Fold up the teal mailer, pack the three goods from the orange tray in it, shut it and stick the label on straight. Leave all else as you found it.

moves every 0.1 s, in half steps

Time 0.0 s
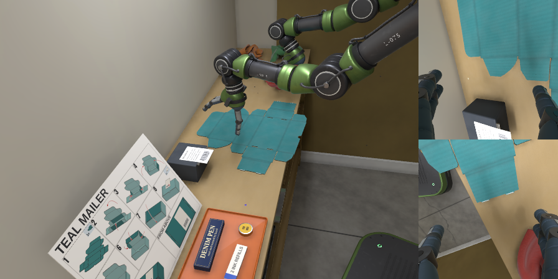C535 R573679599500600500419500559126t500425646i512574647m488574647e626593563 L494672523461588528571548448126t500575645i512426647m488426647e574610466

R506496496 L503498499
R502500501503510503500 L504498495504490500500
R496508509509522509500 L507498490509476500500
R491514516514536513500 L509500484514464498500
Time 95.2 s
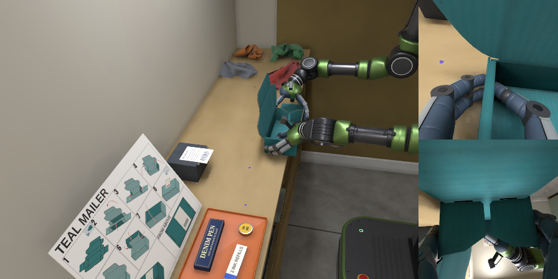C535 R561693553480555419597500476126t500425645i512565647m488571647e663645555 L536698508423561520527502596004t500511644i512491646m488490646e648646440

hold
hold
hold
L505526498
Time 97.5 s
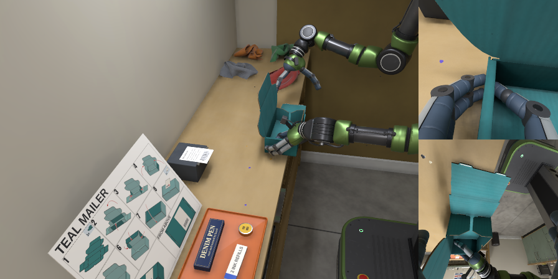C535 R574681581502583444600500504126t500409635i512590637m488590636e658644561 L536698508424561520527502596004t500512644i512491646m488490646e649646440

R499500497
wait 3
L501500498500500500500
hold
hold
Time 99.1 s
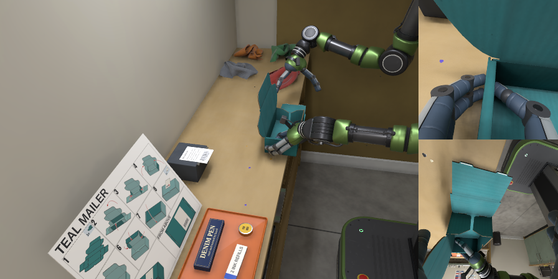C535 R575682581496582443600507503126t500412637i512585640m488586639e662645559 L536697508424562520527502596005t500512644i512490646m488490646e649646440

R539506496489514543500t500511507i500489507m500488507 Lt500502500i500498500m500498500
R539508496489514543500t500512505i500488504m500488504 L501500498t500503500i500497500m500497500
R537508495490514542500t500514503i500488502m500489502 Lt500504500i500496500m500496500
R537508495490514542500i500489500m500489501 Lt500512500i500487500m500487500
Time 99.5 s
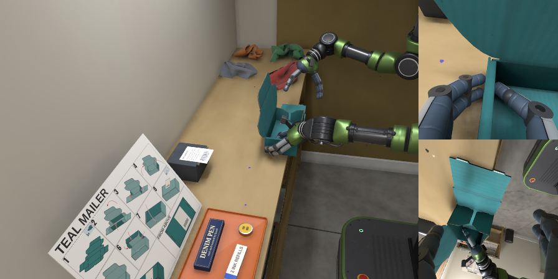C535 R581683580471574440594532493125t500428645i512570647m488570646e673646550 L536697508424562520527502596012t500516645i512487646m488487646e649646440

R537508495490514542500t500513500i500488500m500487500 Lt500516500i500483500m500483500
R537510495490514542500t500512500i500488500m500487500 Lt500512501
R537510495490514542500t500512500i500488500m500488500 Lt500507501
R536512494490514542500t500512500i500488500m500487500
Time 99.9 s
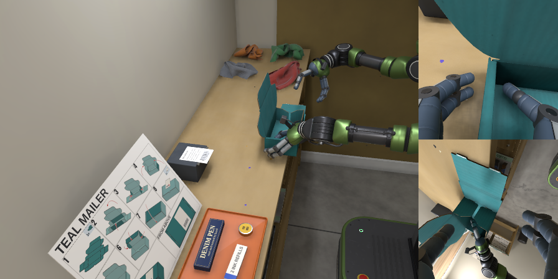C535 R587684580448560439583554483096t500443646i512555647m488555646e679646541 L536697508424562520527502596042t500530646i512471646m488471647e649646440

R534516493488514541500t500512500i500488500m500487500 L503496499
R533528491484516536500t500512500i500488500m500487500 L511482496500502500500
R531542490479516532500t500512500i500488500m500488500 L519464493498502495500
R528562486474516528500t500512500i500488500m500488500 L524448491497502488500
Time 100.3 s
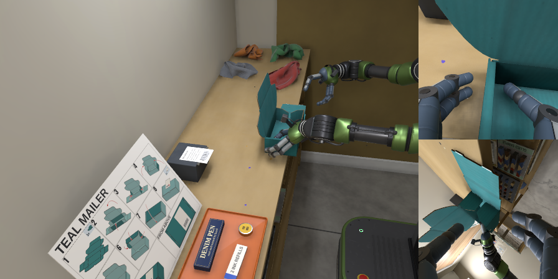C535 R592688578431541440566569471066t500457646i512541647m488540646e681645536 L538695507425563520528502596044t500531646i512470646m488470647e650646440

R526576485470516524500t500511500i500490500m500495500 L526438490493502481500
R523590484464516521500t500505500i500495500m500495500 L539432491491502476500
R521590483464514517500i500499500m500499500 L551430499489500475500
R514564489475510511500t500509498i500493499m500492499 L545444531486498478500
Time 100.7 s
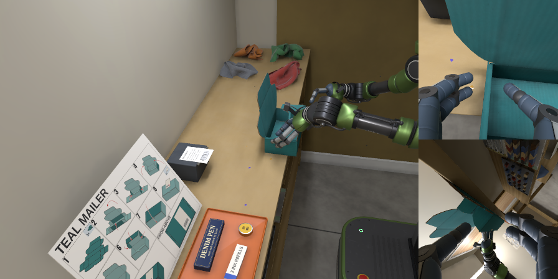C535 R596702576421518442552570451050t500466646i512532647m488533646e677646542 L544684506434573518529503596044t500531646i512470646m488470647e652645439

R508532493t500502500i500498500m500497500 L528468565483498484500
Rt500508498i500494499m500494499 L510498586483498490500
Rt500497501i500501501m500501501 L503526582485500493500
L501560557491500496500
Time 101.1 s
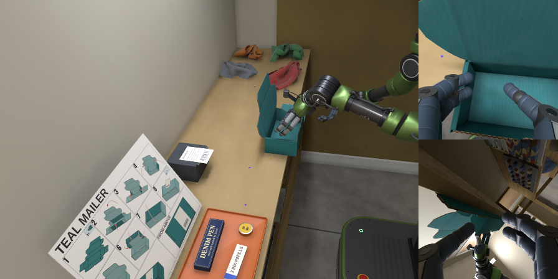C535 R596706575419514443550568446039t500472645i512528646m488528646e675646546 L547682518440579509528510595044t500531646i512470646m488470647e643646443

Rt500496501 L501584531495500498500
Ri500501500m500501500 L503582508
L503562499
L502544496
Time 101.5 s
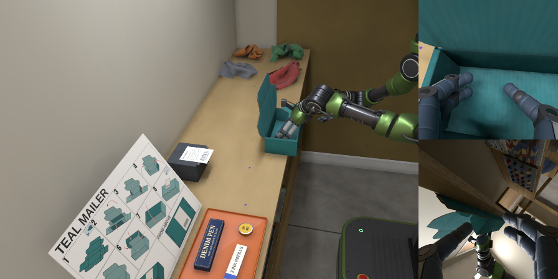C535 R596706575419514442550568446045t500469646i512530647m488530647e675646545 L547695522441580507528513595044t500531646i512470646m488470647e641646445

L501536498
L501524498
hold
hold
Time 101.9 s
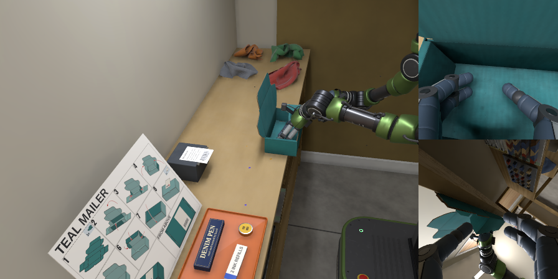C535 R597706575419514443550568446045t500469646i512530647m488530647e675646546 L547698522440579509528511595042t500529645i512470646m488470646e641646445

Lt500503501
Lt500504501
hold
Lt500505501
R499508497493502501500
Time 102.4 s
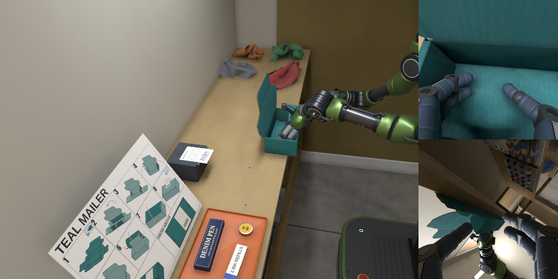C535 R597706575419514442550568446045t500469646i512530647m488530647e675646546 L547698522440579509529511595042t500530645i512470646m488470646e641646445

R496522494479508502500 Lt500505501
R493534492471512502500
R487536494469512501500 Lt500506502m500499501
R478530499475510502500
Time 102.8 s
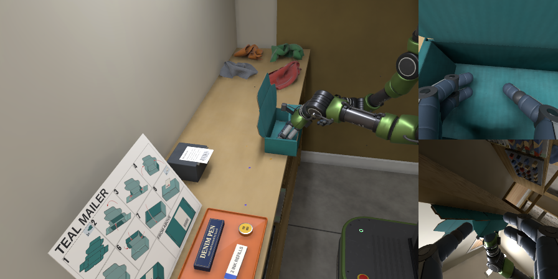C535 R595710574416505446546560435045t500469646i512530647m488530647e673646551 L547698522440579509529511595043t500530645i512470646m488470646e641646445

R468522503482508501500
R458512510 Lm500498501
R450506513 Lt500507501
R457492513 L502516496
